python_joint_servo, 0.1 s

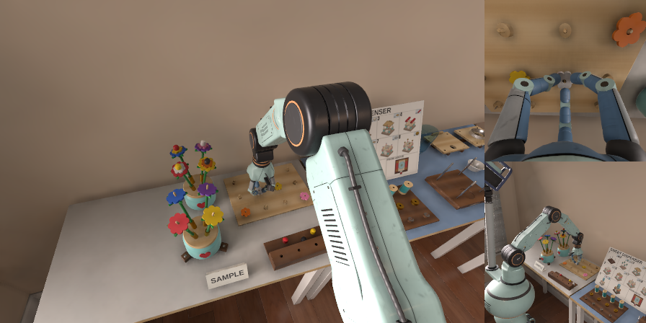R joints 2 44 89 0 39 -64, 544 -23 835, 1 0 -100, 48 88 0, 20, tips 0 -17 146, 16 9 146, -17 9 146. Torso joints 281. Base. Head -16 46. Camera 50 188 1533, 67 -19 -72, -28 -96 0
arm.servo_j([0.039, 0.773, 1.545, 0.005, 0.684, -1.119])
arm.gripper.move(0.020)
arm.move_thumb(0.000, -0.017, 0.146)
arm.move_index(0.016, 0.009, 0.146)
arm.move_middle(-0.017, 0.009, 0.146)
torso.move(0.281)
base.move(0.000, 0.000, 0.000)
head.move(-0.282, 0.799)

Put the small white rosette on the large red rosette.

arm.servo_j([0.040, 0.775, 1.545, 0.004, 0.683, -1.118])
arm.gripper.move(0.005)
arm.move_thumb(0.000, -0.007, 0.142)
arm.move_index(0.002, 0.001, 0.140)
arm.move_middle(-0.004, 0.002, 0.139)
head.move(-0.282, 0.797)
